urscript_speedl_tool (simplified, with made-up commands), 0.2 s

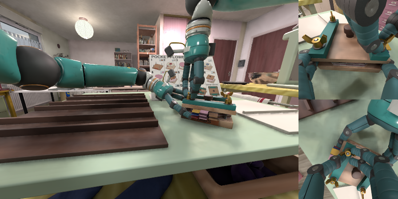R 125 49 290, 0 100 -1, 10 1 99, 7, tips 0 -13 146, 12 14 147, -12 8 145. L 146 102 329, 79 43 -44, -52 7 -85, 118, tips 0 69 145, 12 -67 145, -12 -66 148. Base. Camera 925, 0 23 97, 100 0 0

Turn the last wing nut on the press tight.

right: speedl(in_tool([-0.006, 0.005, -0.003, 0.00, 0.01, -0.75]), a=5)
right: rq_move(240)
right: set_thumb([0.000, -0.026, 0.003])
right: set_index([0.000, 0.015, 0.004])
right: set_middle([0.000, 0.023, 0.004])
left: speedl(in_tool([0.005, -0.003, -0.001, 0.00, 0.00, 0.00]), a=5)
left: rq_move(43)
left: set_thumb([0.000, 0.122, -0.015])
left: set_index([0.000, -0.047, -0.010])
left: set_middle([0.000, -0.111, -0.010])
set_base([0.000, 0.000, 0.00])
